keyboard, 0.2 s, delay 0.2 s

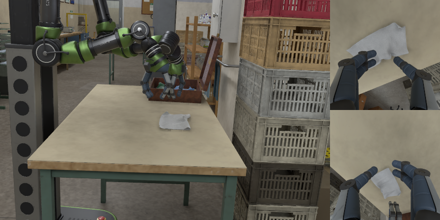R -21 275 1318, 0 100 0, -92 0 38, 32, tips 0 -25 145, 12 24 146, -12 24 146. L 61 316 1542, 0 100 0, 58 0 81, 38, tips 0 28 145, 12 -27 147, -12 -27 147. Base. Camera 1286, 1 25 97, 100 -5 0

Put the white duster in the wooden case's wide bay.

R> a1 r5 s7 z2 thumb 0 -1 0 index 0 1 0 L> d4 s4 q4 z3 thumb 0 1 0 index 0 -1 0 middle 0 -1 0
